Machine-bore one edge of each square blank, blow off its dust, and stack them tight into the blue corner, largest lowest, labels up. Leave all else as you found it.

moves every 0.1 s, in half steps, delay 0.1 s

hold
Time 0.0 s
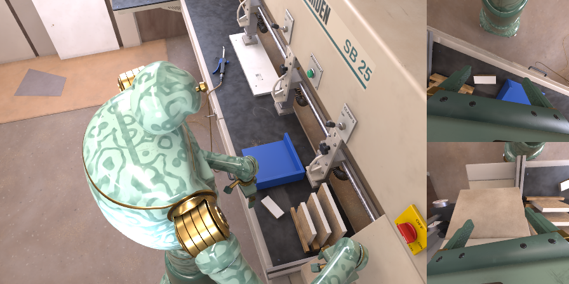C555 R583791328500600501458499591110e528726281 L517815413500600500459500591110e447754431

Le503500508
Le506500520
hold
hold
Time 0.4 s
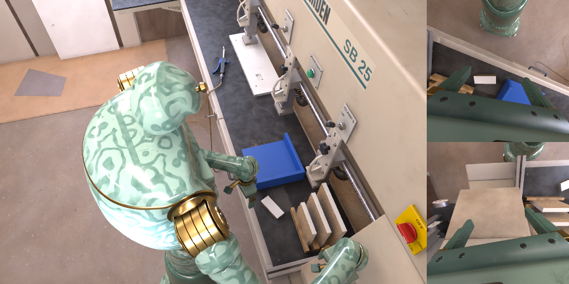C555 R583792328500600501458499591110e528726281 L518815412500600500459500591110e447754433

hold
hold
B500503499
B500510496
B501519491
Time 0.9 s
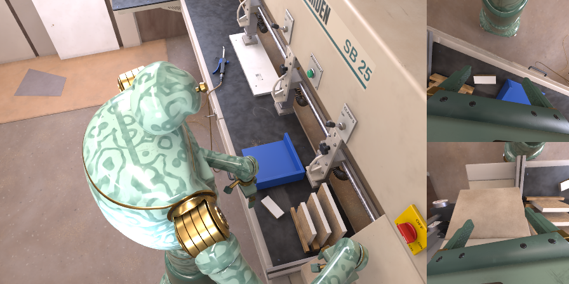C555 R582792328500600501459499591110e527726282 L517815413500600500459500591110e447754435

B501529487
R495496508 B502538484
B502545481
B502550478
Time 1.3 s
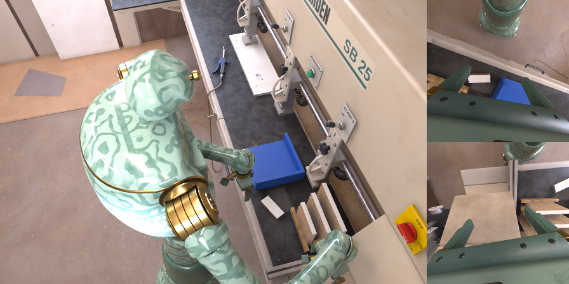C555 R574792336500600501463499593110e518726292 L513815424500600500463500593110e444754449

B502553476
B503555476
B503554476
B502552477
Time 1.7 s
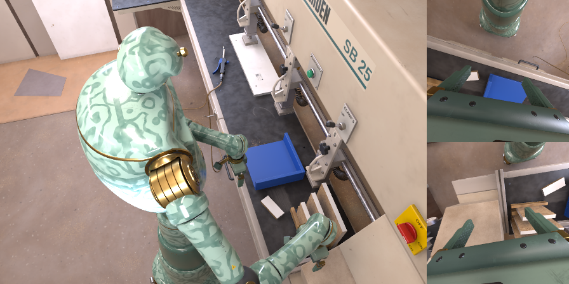C555 R564792348500600501468499595110e507726305 L509815439500600500469500595110e442754465

B502548479
B502542482
B502535485
B501527488
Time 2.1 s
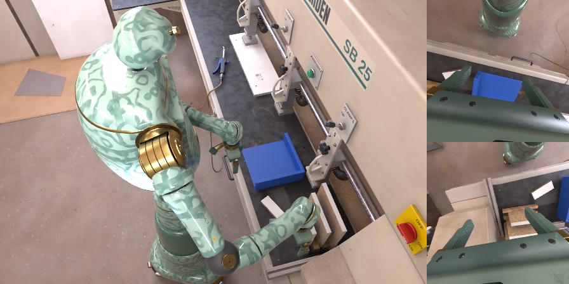C555 R555791361500600501475499597110e493726324 L505815456500600499475501597110e440754488

B500517492
hold
hold
hold
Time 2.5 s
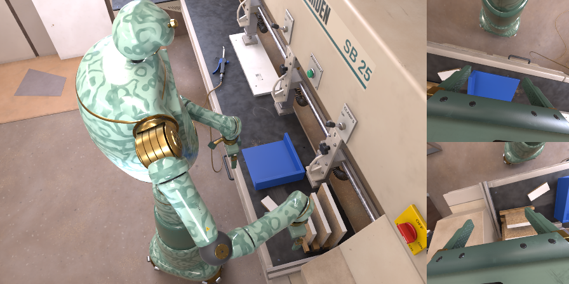C555 R553791363500600501476499597110e490726327 L504815459500600499477501597110e440754492

hold
hold
hold
hold
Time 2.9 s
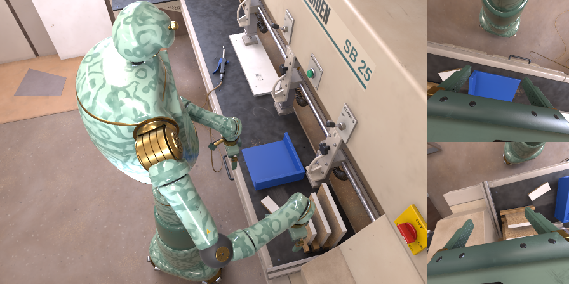C555 R553792363500600501476499597110e491726327 L505815459500600500476500597110e440754492

hold
hold
hold
hold
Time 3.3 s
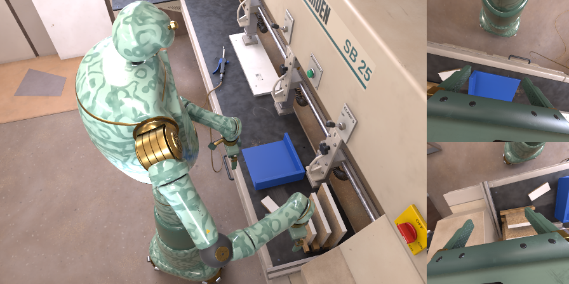C555 R553792363500600501476499597110e491726327 L505815458500600500476500597110e440754492

L501498502500502500500
L510492505501508497500
L528480511501520494500
L548464520504534491500e536492532
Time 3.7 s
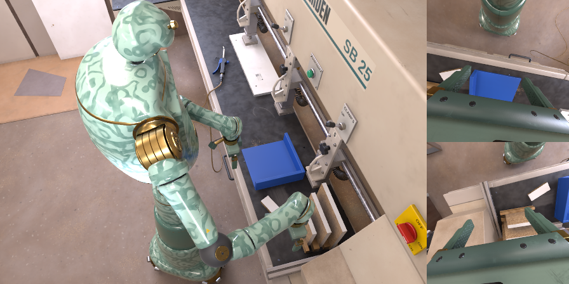C555 R553792363500600501476499597110e491726327 L506814459501600500481500598110e440754493

L563450529507550489500e553486547
L576436542512562485500e565478559
L585422549517574485500e574470565
L586408555522584486500e582456574
